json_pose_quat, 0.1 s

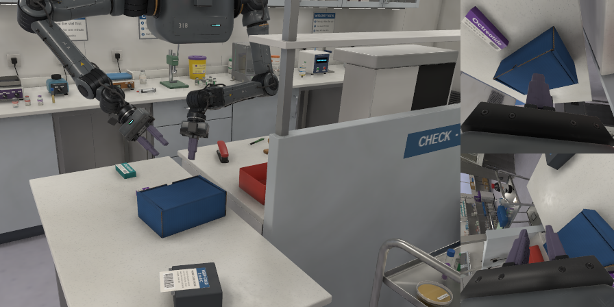R 469 -303 283, 66 48 -58, -19 -64 -74, 32. L 317 -135 173, 39 -30 -87, 60 80 -1, 0. Base. Camera 1613 -672 725, -82 44 -36, 46 89 3
{"right": {"position": [0.469, -0.303, 0.283], "rotation": [0.355, -0.858, 0.232, -0.288], "gripper": 0.032}, "left": {"position": [0.317, -0.135, 0.173], "rotation": [0.238, 0.302, 0.919, -0.083], "gripper": 0.000}, "base": [0.000, 0.000, 0.000]}

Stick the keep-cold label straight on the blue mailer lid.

{"right": {"position": [0.498, -0.318, 0.298], "rotation": [0.399, -0.816, 0.275, -0.316]}, "left": {"position": [0.311, -0.134, 0.173], "rotation": [0.232, 0.292, 0.925, -0.073]}}
